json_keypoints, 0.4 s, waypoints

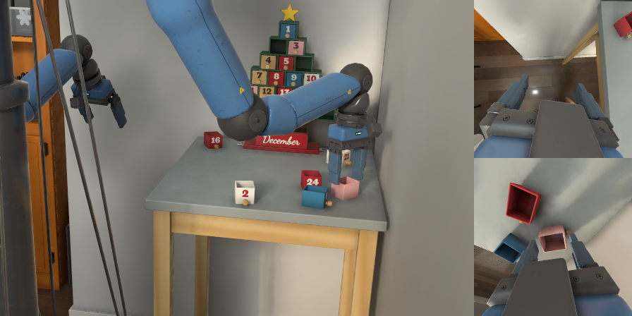R 502 -501 810, 0 0 -100, 79 -61 0, 64. L 549 149 863, 50 -5 -87, -9 -100 0, 94. Base. Camera -852 -652 1259, 91 28 -30, 30 -95 4
{"right": {"points": [502.0, -500.9, 929.5, 468.4, -475.4, 809.5, 535.3, -526.7, 809.5]}, "left": {"points": [489.2, 154.7, 967.2, 543.8, 92.5, 863.3, 553.6, 206.1, 863.0]}, "base": [0.0, 0.0, 0.000]}

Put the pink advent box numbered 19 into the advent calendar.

{"right": {"points": [502.4, -500.9, 910.6, 469.0, -475.6, 790.5, 535.9, -526.9, 790.6]}, "left": {"points": [489.2, 154.6, 967.2, 543.8, 92.4, 863.3, 553.6, 206.0, 863.0]}, "base": [-0.1, 0.0, 0.000]}
